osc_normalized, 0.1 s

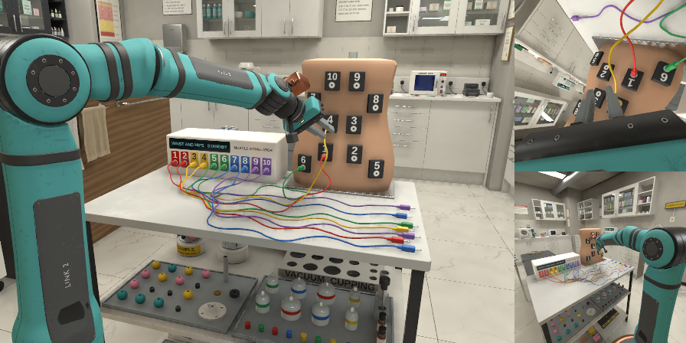R 540 -567 218, 38 -78 -50, 50 63 -59, 21. Camera -530 -265 411, 96 -10 -27, -10 -100 0

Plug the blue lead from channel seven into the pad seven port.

[-0.139, -0.040, -0.065, 0.039, -0.028, -0.104, 0.62]
